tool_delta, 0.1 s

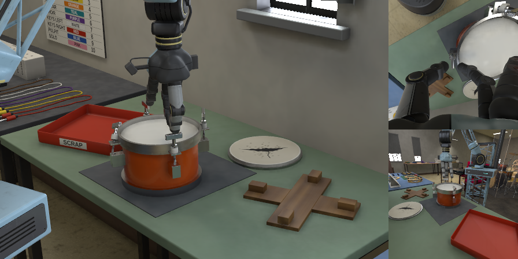R -65 547 1417, 1 100 0, -25 0 97, 20, tips 0 -23 176, 30 122 159, 0 20 178, -30 125 157. Camera 1555, -1 37 93, 100 3 0

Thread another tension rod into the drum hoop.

R515520497500500470501t500500500i500503497m500501500r500499501
